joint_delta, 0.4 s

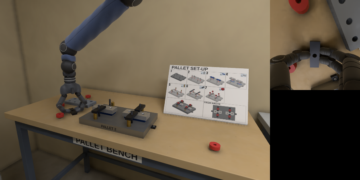R joints 92 24 -126 106 -55 -8 -141, 658 -99 862, 0 0 -100, 63 -77 0, 24, tips 0 -24 157, 15 21 159, -15 22 159. Torso joints 870. Base. Camera -187 -543 1239, 96 10 -26, 10 -99 1

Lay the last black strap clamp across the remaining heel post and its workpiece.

R502501501501499501501483t500514494i500489496m500489496
